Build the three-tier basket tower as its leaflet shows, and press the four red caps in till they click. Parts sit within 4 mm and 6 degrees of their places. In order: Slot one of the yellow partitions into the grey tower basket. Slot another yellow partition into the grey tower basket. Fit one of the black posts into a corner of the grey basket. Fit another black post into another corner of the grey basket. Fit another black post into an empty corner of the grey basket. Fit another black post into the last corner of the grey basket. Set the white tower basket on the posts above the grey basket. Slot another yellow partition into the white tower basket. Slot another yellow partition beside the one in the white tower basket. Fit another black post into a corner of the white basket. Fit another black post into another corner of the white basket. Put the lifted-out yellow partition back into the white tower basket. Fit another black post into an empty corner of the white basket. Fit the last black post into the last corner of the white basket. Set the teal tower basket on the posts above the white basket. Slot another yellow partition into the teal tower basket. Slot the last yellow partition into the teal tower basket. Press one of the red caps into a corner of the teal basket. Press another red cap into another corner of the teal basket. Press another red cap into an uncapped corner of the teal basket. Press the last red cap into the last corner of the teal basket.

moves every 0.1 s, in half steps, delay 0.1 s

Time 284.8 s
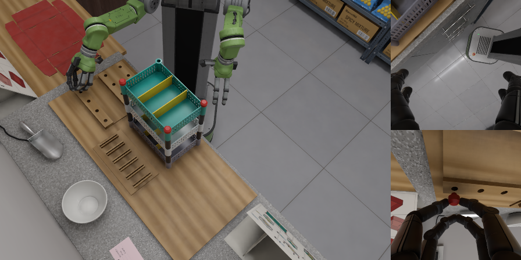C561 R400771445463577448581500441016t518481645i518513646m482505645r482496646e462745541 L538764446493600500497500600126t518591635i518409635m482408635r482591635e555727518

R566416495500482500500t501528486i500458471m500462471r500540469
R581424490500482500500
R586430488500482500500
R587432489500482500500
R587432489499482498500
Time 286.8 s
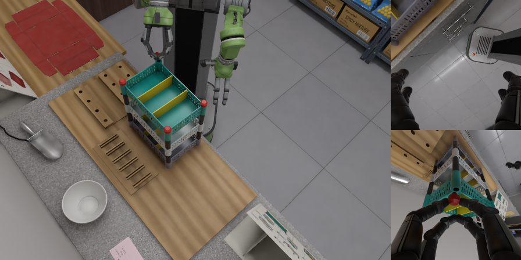C561 R482712434498577436600500497016t519481645i518513646m482505645r482496646e463723520 L539764446493600500497500600126t518591635i518409635m482408635r482591635e555727518

Rt499519492i501467482m500472482r500530480
Rt499513496i502476489m500480489r500522488
Rt500512496i502478490m500481490r500521489
Ri502478490
R503500501t500514495i502478490
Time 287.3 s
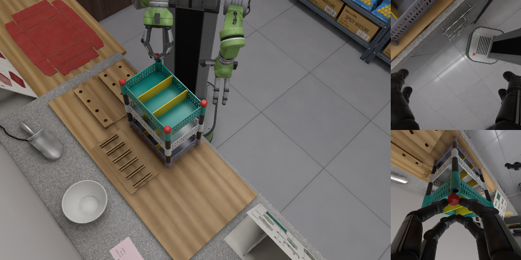C561 R482712434499576435600499498017t518479646i518512646m482506646r482496646e463723520 L539764446493600500497500600126t518591635i518409635m482408635r482591635e555727518

R506500499501500502500i502478490
R506502499i502478490
R503506501i502478490
R499508503i502479490
R499508503i502479490
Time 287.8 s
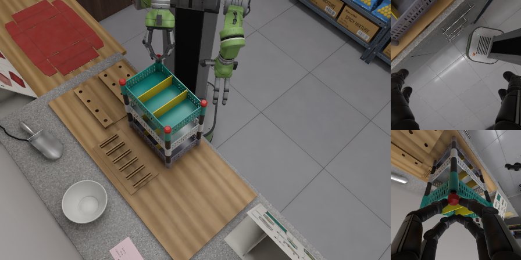C561 R483713434498577436600500498017t518479646i518512646m482506646r482496646e463723520 L538764446493600500497500600126t518591635i518409635m482408635r482591635e555727518

R499510503i501479490
R500510504i501479490
R499510503i501479490
R501512502i501478490
R499514503i501478490
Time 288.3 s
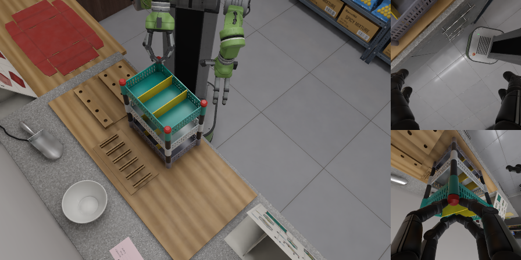C561 R483716434498576436600500498017t518479646i518512646m482506646r482496646e463725521 L539764446493600500497500600126t518591635i518409635m482408635r482591635e555727518

R499518503t501517493i501474487m500477487r500525485
R500520500t501520492i501470484m500473484r500529482
R500522500t501523490i501466480m500469480r500533478
Rt501526488i500463477m500466476r500536474
Rt501528486i500460474m500463473r500539471
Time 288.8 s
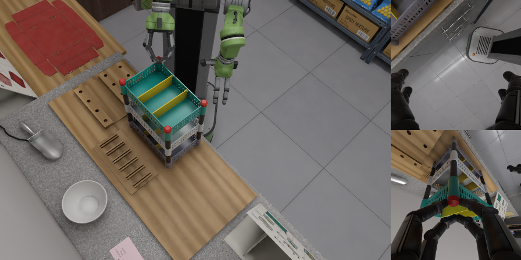C561 R483717434498576435600500498016t517480646i518512646m482506646r482497646e463726521 L539764446493600500497500600126t518591635i518409635m482408635r482591635e555727518

R499518498t501529485i500459472m500461471r500540469
R499510498
R500502500
R500498500
R500494500
R499492503
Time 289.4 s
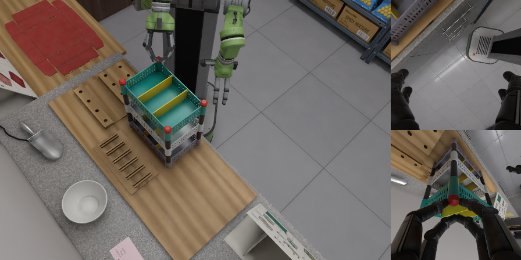C561 R483716434498577436600500498016t518480645i518512646m482506646r482497646e463725521 L538764446493600500497500600126t518591635i518409635m482408635r482591635e555727518

R499492503
Rt500524489i500465479m500467478r500534476
Rt500517493i500473486m500475485r500526484
Rt500513496i500479491m500481490r500520489
Ri500479490
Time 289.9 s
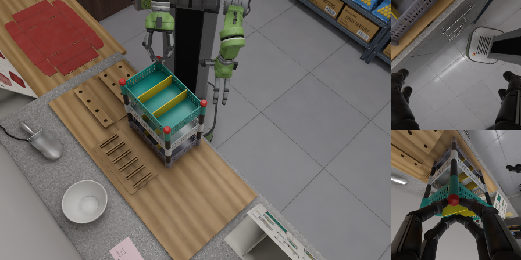C561 R483715434498577436600500498017t518479646i518512646m482506646r482496646e463725520 L538764446493600500497500600126t518591635i518409635m482408635r482591635e555727518

Rt500514495
hold
R500498504
hold
hold
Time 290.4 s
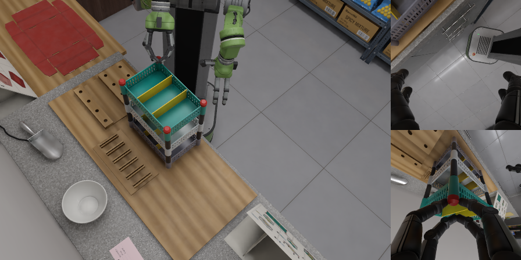C561 R483715434498577436600500498017t518479646i518512646m482506646r482496646e463725521 L538764446493600500497500600126t518591635i518409635m482408635r482591635e555727518

R500502504t500511496i501484493m500485493r500516492
R500506504t500504499i500494498m500495498r500506498
Rt500499500i500501500m500501500r500499500
R499500503t500499500i500501500
Rt500498500i500501500m500501500r500498500
Rt500498500i500502500m500502500r500498500
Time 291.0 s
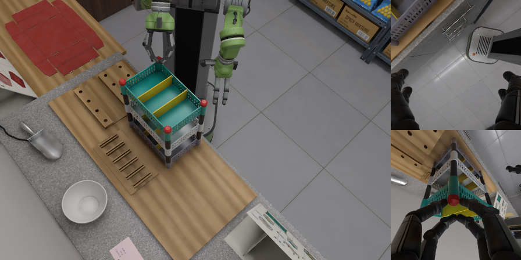C561 R483716434498577436600500498021t518477647i518514647m482509647r482494647e463726521 L539764446493600500497500600126t518591635i518409635m482408635r482591635e555727518

Rt500494500i500507500m500507500r500493500
Rt500499500i500504500
Rt500496500i500507500m500512500r500486500
R499496503t500492500i500510500m500515500r500482500
R500480504t500486500i500515500m500518500r500479500
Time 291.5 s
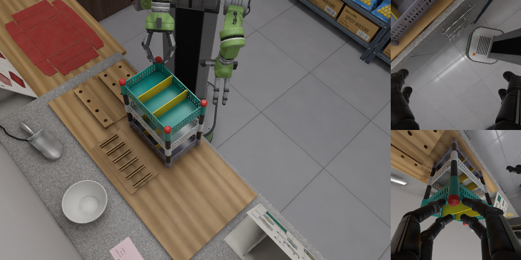C561 R483716434498577436600500498041t518468647i518525647m482524647r482477647e463725521 L538764446493600500497500600126t518591635i518409635m482408635r482591635e555727518

R501460506498500501500t500483500i500517500m500519500r500480500
R497452528t500486500i500516500m500516500r500483500
R488450556496500500500t500493500m500511500
R483456575495500498500t500499500
R484468582497500497500t500502500e479496547
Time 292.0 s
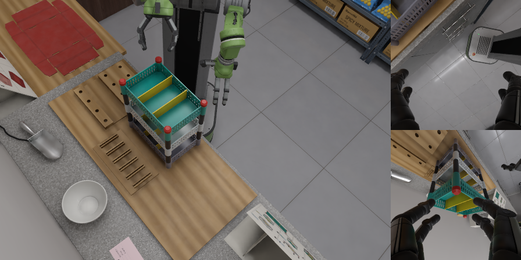C561 R481704444499575433600500498073t518453647i518542647m482542647r482458647e461720526 L539764446493600500497500600126t518591635i518409635m482408635r482591635e555727518

R486486567497500499500t500504500e481508537
R492504545498500501500
R496510521500500500500
R499506507
hold
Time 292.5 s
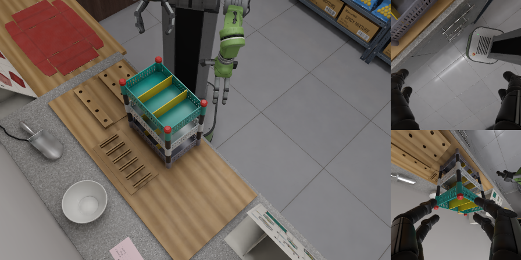C561 R479704454499573432600499498070t518457647i518543647m482543647r482457647e458722533 L538764446493600500497500600126t518591635i518409635m482408635r482591635e555727518

hold
hold
hold
hold
hold
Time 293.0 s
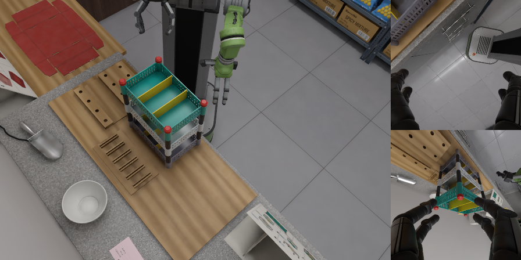C561 R479704454499574432600499498070t518457647i518543647m482543647r482457647e458722533 L538764446493600500497500600126t518591635i518409635m482408635r482591635e555727518

hold
hold
hold
hold
hold
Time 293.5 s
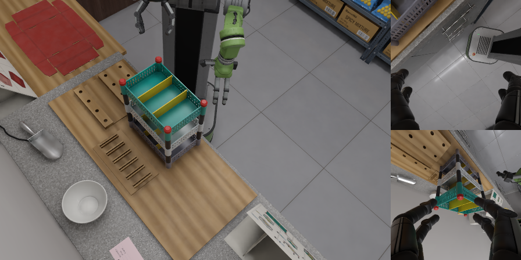C561 R479704454499574432600499498070t518457647i518543647m482543647r482457647e458722533 L538764446493600500497500600126t518591635i518409635m482408635r482591635e555727518

hold
hold
hold
hold
hold
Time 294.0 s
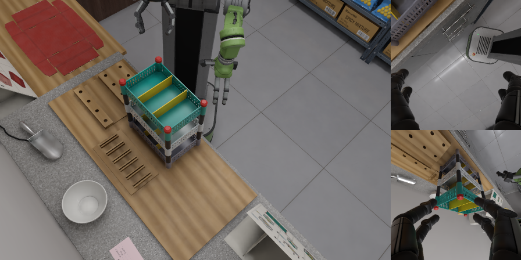C561 R479704454499574432600499498070t518457647i518543647m482543647r482457647e458722533 L538764446493600500497500600126t518591635i518409635m482408635r482591635e555727518

done
